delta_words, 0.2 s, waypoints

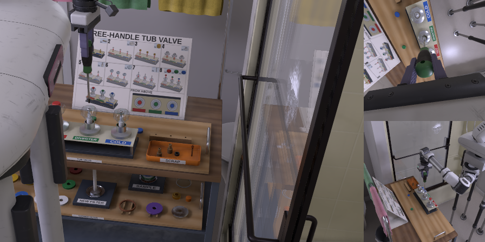R -238 517 1216, 0 100 -1, -17 -1 -99, 31. Base. Camera 1700, 3 52 85, 100 -7 0

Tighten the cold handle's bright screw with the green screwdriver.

R right 10 up 10 near 1 ccw 15 close 9 B500500500
